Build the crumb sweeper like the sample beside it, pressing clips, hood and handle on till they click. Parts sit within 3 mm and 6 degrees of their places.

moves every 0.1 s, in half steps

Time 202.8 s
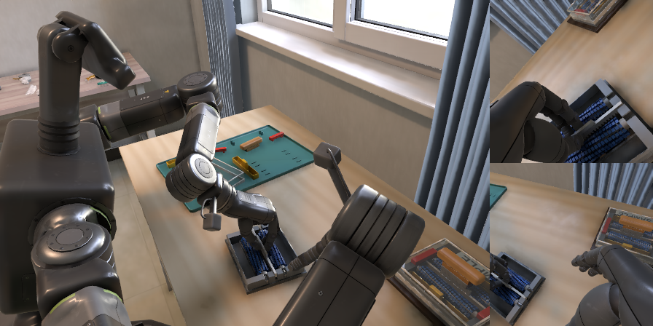C532 R522608355449578536581528552096t515488623i521606624m504606625r487607622l472604602e474592274 L497639396506600504402506479000t515461624i524446625m505448625r490457556l478459551e466582467

L498498501
L500498500499498498500
L499498498
L496498500
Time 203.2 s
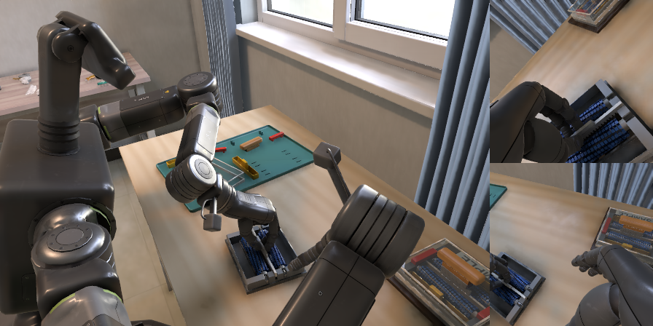C532 R522608355449578536581528552096t515488623i521606624m504606625r487607622l472604602e474592274 L498639395506600504403507478000t515462624i524446625m505448624r490457556l478459551e466582467

L497498502500502500500
L499498505
L499498503e498492501
Le500494496
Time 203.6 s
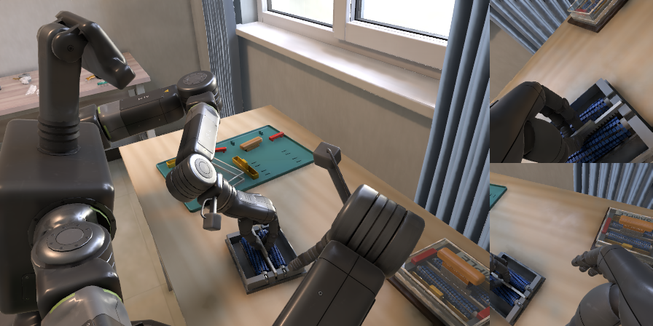C532 R522608355449578536581528552096t515488623i521606624m504606625r487607622l472604602e474592274 L498639396506600504402507479000t515462624i524446625m505448624r490457556l478459551e466582468

L497498499
L497502499e503520498
hold
hold
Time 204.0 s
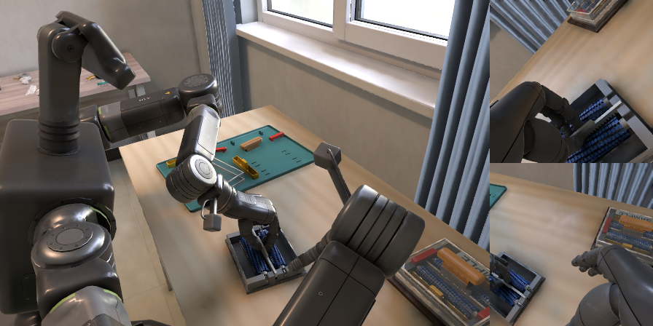C532 R522608355449578536581528552096t515488623i521606624m504606625r487607622l472604602e474592274 L498639396506600504403507479000t515461624i524446625m505448624r490457556l478459551e466583467

hold
hold
Lt500491497i499504499m500506497
L497496499t500497499i500501500m500502499
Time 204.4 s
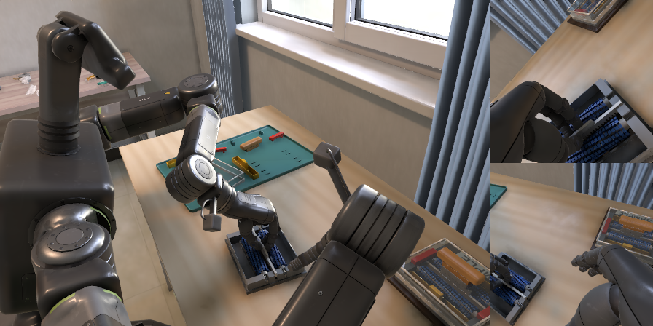C532 R522608355449578536581528552096t515488623i521606624m504606625r487607622l472604602e474592274 L498639396506600504402507479000t515461624i524446625m505448624r490457556l478459551e466583467

Lt500501500i500499500m500499500
Lt500502500m500499500
L497498502t500502500i500498500m500499500
L497494502t500503500i500498500m500498500
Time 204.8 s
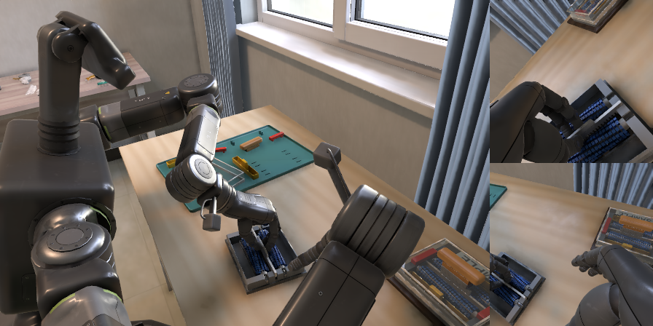C532 R522608355449578536581528552096t515488623i521606624m504606625r487607622l472604602e474592274 L498639396506600504402507479003t515462623i524443625m505445625r490457556l478459551e466583467

L497484502t500507501i500494500m500493500r500501501l500501501
L498470501t500514501i500489500m500487500r500500503
L499460503500498500500t500510500m501489500r500501504l500501504
L498452508t500505500r500501503
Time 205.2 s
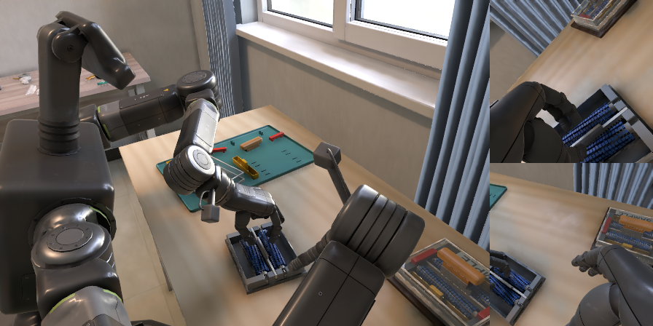C532 R522608355449578536581528552096t515488623i521606624m504606625r487607622l472604602e474592274 L498633396506600504403507478027t515474624i524433625m506433625r490458560l478460553e466581468

L495446531500496500500r500503504l501501506e487462524
L492442554498494501500r500502504e474444546
L491450582498492501500r500502503l501501504e462448569
L489464602498490501500i499500500r500500502e455470588
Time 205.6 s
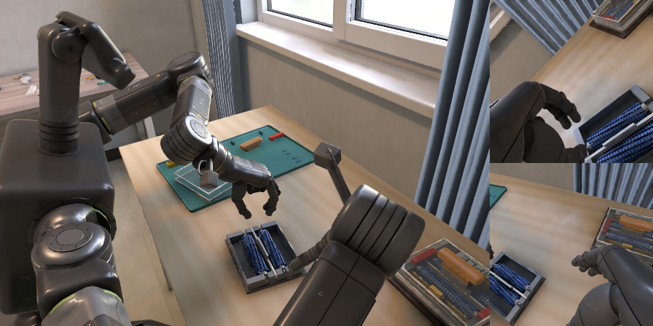C532 R522607355449578536581528552096t515488623i521606624m504606625r487607622l472604602e474592274 L496623408506600503404506474028t515475624i524432625m506432625r490461564l479461559e461572476

L487484615499490503500r500500502
L487492615498488504500
L487498615499488503500
L487498615499488503500r500499501e431508588
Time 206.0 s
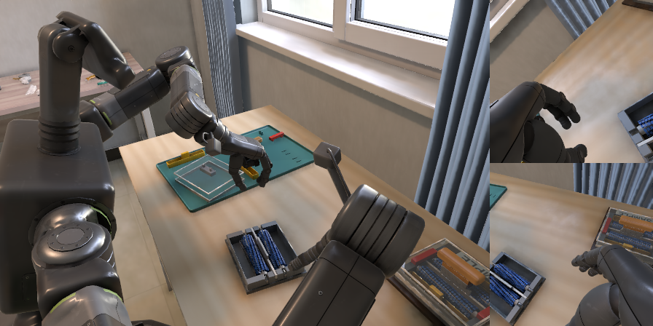C532 R522608355449578536581528552096t515488623i521606624m504606625r487607622l472604602e474592274 L494622428504600502406504467028t515475624i523432625m506432625r490460566l479461560e450573496

L488498617499488503500
L487496618498486501500
L487498618498486501500
L488500617499488503500
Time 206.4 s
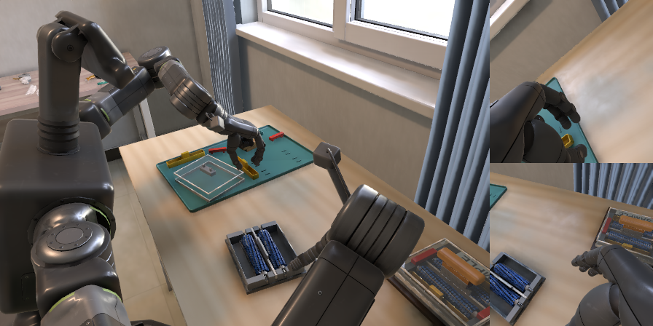C532 R522608355449578536581528552096t515488623i521606624m504606625r487607622l472604602e474591274 L491622454502600501409502458028t515475624i523432625m506432625r490460566l479461560e433576512

L488502617499488503500
L486506613499490503500
L487518606498490501500
L490534592498492501500
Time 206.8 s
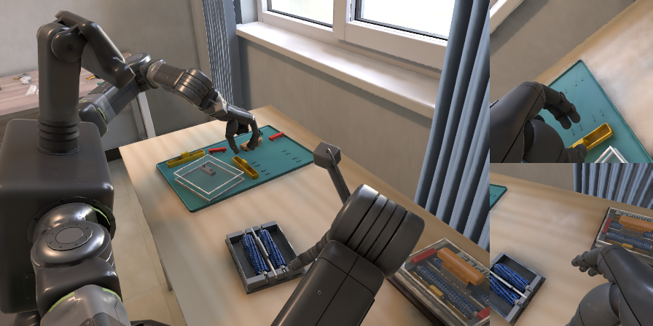C532 R522608355449578536581528552096t515488623i521606624m504606625r487607622l472604602e474591273 L489625476500600500412500452028t515475624i523432625m506432625r490460566l479461560e416581522

L491546563500494500500
L495546534
L497530511500498500500
L499510503500498500500
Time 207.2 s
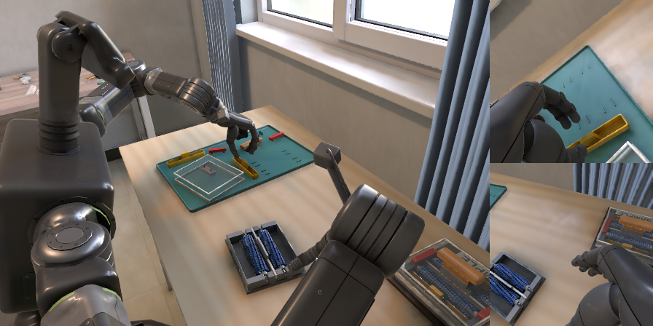C532 R522608355449578536581528552096t515488623i521606624m504606625r487607622l472604602e474592274 L488633482500600500413500450028t515475624i523432625m506432625r490460566l479461560e409587525

L498500501
hold
hold
L499510498t500495500i500504500m500504500
L499522498500498500500
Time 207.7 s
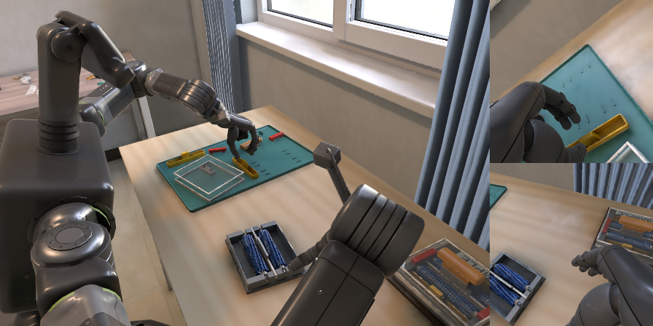C532 R522608355449578536581528552096t515488623i521606624m504606625r487607622l472604602e474591274 L488634482500600500414500450023t515472624i523434625m506434625r490460566l479461560e409587525

L499528498t500495500i500504500m500504500
L497524499t500496500i500504500m500504500
L497518499t500496500i500504500m500504500
L498510501t500496500i500505500m500504500
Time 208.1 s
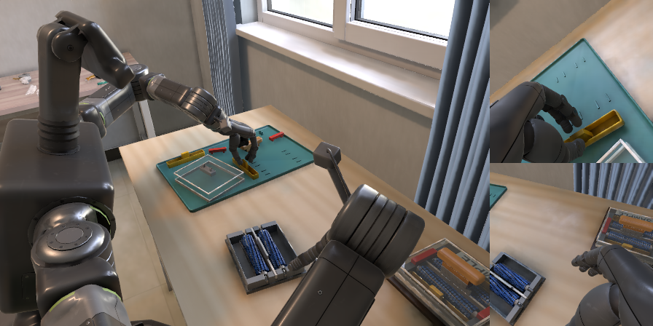C532 R522608355449578536581528552096t515488623i521606624m504606625r487607622l472604602e474592274 L488639482500600500414500449013t515467624i523439625m506439625r490460566l479461560e410590525

L498504501t500496500i500505500m500504500
Lt500496500i500505500m500504500
Lt500496500i500505500m500504500
Lt500501500i500501500m500504500
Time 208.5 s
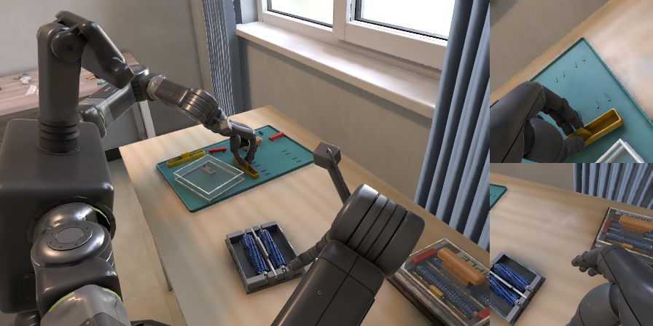C532 R522608355449578536581528552096t515488623i521606624m504606625r487607622l472604602e474591274 L489639482500600500414500449006t515464625i524444626m506443625r490460566l479461560e410590525

Lt500496498i500502499m500501499
Lt501490496i499504498m500502498r500500498l500499498
Lt502484495i499506498m500504498r500500497l501500497
Lm500506497r500500497l501500497
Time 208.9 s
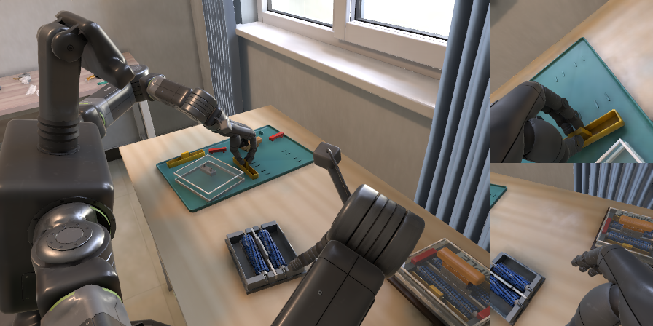C532 R522608355449578536581528552096t515488623i521606624m504606625r487607622l472604602e474592274 L489639482500600500414500449004t515462624i524444625m506443625r490460564l479461557e410590525

Li499507497r500500497l501500497
L498490501t501488496r500500497
L498476501i498507497r500500497l500500498e500484500
L497460499r500500497l500500498e498478501
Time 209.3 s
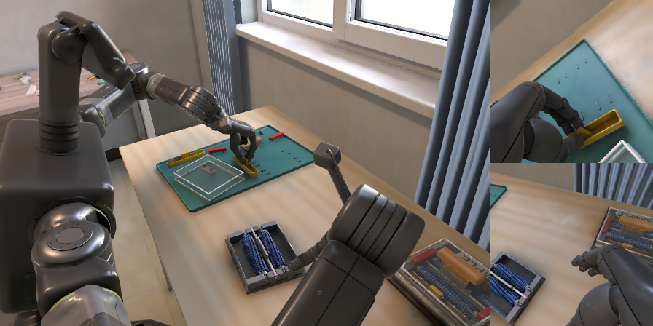C532 R522608355449578536581528552096t515488623i521606624m504606625r487607622l472604602e474592274 L489637482500600500414500449004t515462624i524444625m507443625r491460560l479461554e410589525

L497452495e503476498
L498446480500502500500t502487496r500499497l500499498e513476495
L498440454498504501500e533468485
L498444427499506503500e554464477
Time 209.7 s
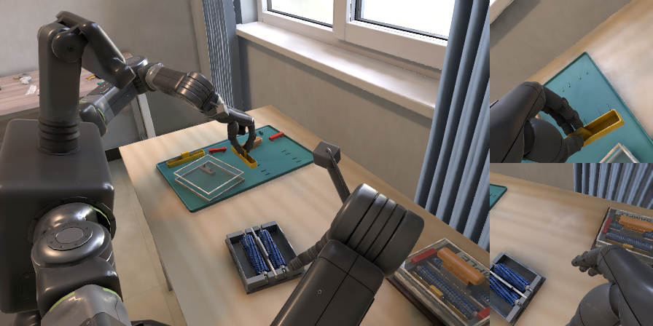C532 R522607355449578536581528552096t515488623i521606624m504606625r487607622l472604602e474592274 L488626476500600499413499450004t515462624i523444625m507443625r491459557l479460552e412584524

L497460402499506503500r499499499l500499499e576466464
L496480388499506503500e587472455
L497488383499506503500e594476443
L496494384498508504500r500499499l500499499e592480436
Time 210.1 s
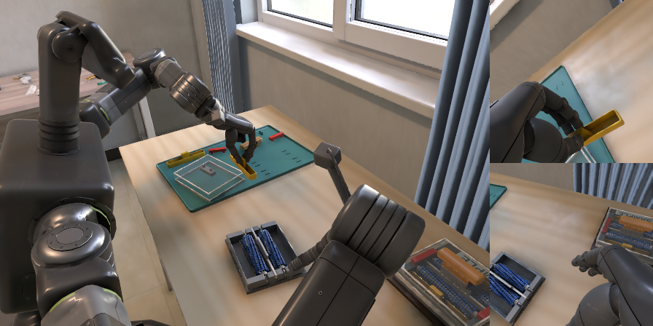C532 R522608355449578536581528552096t515488623i521606624m504606625r487607622l472604602e474592274 L488622454498600500411498454004t515462624i523444625m507443625r490458557l478459551e429577515

L494498382498508504500e589482430
L496498384498508504500e585486423
L497498385498508504500e580486415
L496498384497508502500e574486409
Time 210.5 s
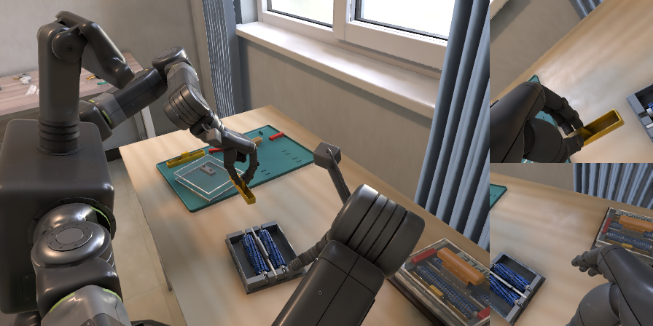C532 R522608355449578536581528552096t515488623i521606624m504606625r487607622l472604602e474592274 L488622430495600499409495459004t515462624i523444625m507443625r490458556l478458551e446574500

L494498385498508501500e562470405
L496500384498508501500e552460396
L497500385498506504500e547472395
L496508388498506504500e541486398
